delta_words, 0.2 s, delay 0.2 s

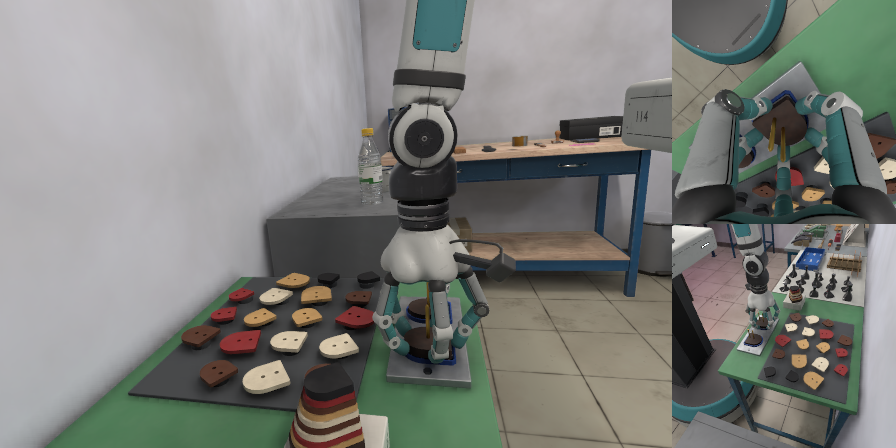R 93 277 450, 0 100 0, -97 0 24, 56, tips 0 -36 146, 33 -11 146, 21 29 146, -21 29 147, -34 -11 146. Base. Camera 303, -2 26 97, 100 9 0

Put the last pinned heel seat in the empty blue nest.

R down 1 open 7t500495500i504498500m503503500r498503500l496498500
